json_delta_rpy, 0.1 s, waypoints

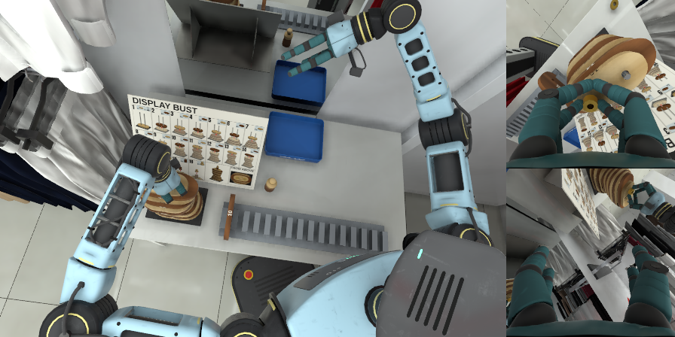R 585 -84 475, 23 74 -64, -52 65 56, 112, tips 19 -66 131, 19 66 131, -19 66 131, -19 -66 131. L 448 296 273, 1 0 -100, 95 32 1, 0, tips 18 8 127, 19 -3 125, -19 -17 130, -19 17 130. Base. Camera 203 226 1006, 28 -20 -94, -35 -93 9

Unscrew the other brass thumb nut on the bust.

{"right": {"position": {"x": -0.1, "y": 0.0, "z": -0.2}, "rotation": {"roll": -0.5, "pitch": 0.3, "yaw": -0.2}, "thumb": {"thumb_x": 0.0, "thumb_y": 0.1, "thumb_z": 0.0}, "index": {"index_x": 0.0, "index_y": -0.2, "index_z": 0.1}, "middle": {"middle_x": 0.0, "middle_y": -0.2, "middle_z": 0.1}, "ring": {"ring_x": 0.0, "ring_y": 0.2, "ring_z": 0.1}}, "left": {"position": {"x": 0.5, "y": -0.3, "z": 0.4}, "rotation": {"roll": -0.2, "pitch": 0.3, "yaw": 0.6}, "thumb": {"thumb_x": 0.0, "thumb_y": -8.0, "thumb_z": -4.0}, "index": {"index_x": 0.0, "index_y": 10.7, "index_z": -5.9}, "middle": {"middle_x": 0.0, "middle_y": 25.6, "middle_z": -12.5}, "ring": {"ring_x": 0.0, "ring_y": -26.6, "ring_z": -13.4}}, "base": {"forward": -0.2, "left": -0.1, "turn_left": 0.0}}
